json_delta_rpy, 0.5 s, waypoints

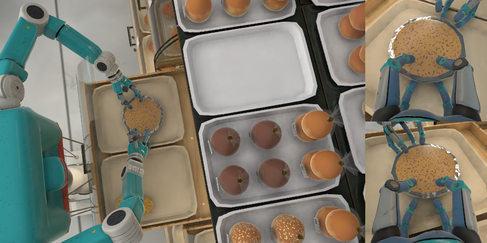R 392 127 41, 19 77 -61, 60 -58 -55, 50, tips 0 -33 123, 33 0 123, 0 30 123, -33 0 123. L 380 281 31, 33 -66 -68, -41 -75 52, 54, tips 0 34 123, 37 0 124, 0 -33 123, -33 0 123. Camera 530 -70 1310, 4 17 -98, 99 -17 1

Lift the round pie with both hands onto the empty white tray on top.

{"right": {"position": {"x": 2.1, "y": 16.3, "z": -10.3}, "rotation": {"roll": 0.1, "pitch": 0.4, "yaw": 0.0}, "grip": 0.44, "thumb": {"thumb_x": 0.0, "thumb_y": 0.0, "thumb_z": 0.3}, "index": {"index_x": 0.2, "index_y": 0.0, "index_z": 0.3}, "middle": {"middle_x": 0.0, "middle_y": 5.8, "middle_z": 0.7}, "ring": {"ring_x": -0.2, "ring_y": 0.0, "ring_z": 0.3}}, "left": {"position": {"x": -3.5, "y": -4.0, "z": -0.5}, "rotation": {"roll": 0.0, "pitch": 0.2, "yaw": 0.1}, "grip": 0.42, "thumb": {"thumb_x": 0.0, "thumb_y": -0.2, "thumb_z": 0.0}, "index": {"index_x": -3.4, "index_y": 0.0, "index_z": -0.6}, "middle": {"middle_x": 0.0, "middle_y": 0.0, "middle_z": -0.1}, "ring": {"ring_x": -0.5, "ring_y": 0.0, "ring_z": 0.2}}}
